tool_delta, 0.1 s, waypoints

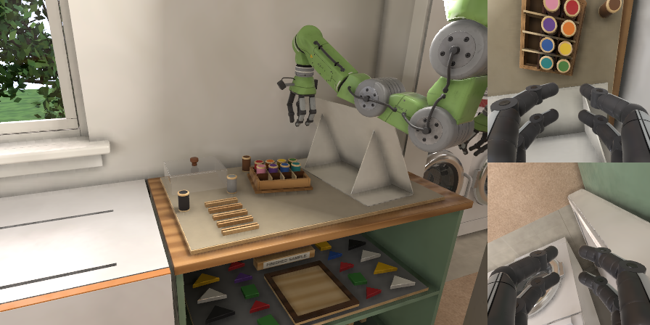R 871 413 1262, -13 96 26, -99 -14 1, 24, tips 18 -20 147, 18 20 147, -18 20 147, -18 -20 147. L 191 274 1140, -2 100 7, -32 -7 95, 24, tips 18 20 147, 18 -20 146, -18 -20 147, -18 20 146. Base. Camera 494, 0 35 94, 100 -1 0

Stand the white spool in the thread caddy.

R500500500499501501499t500500499i500500500m500500500r500500500 L427559422495498472501t500501500i500500500m500500500r500500500 B500500500
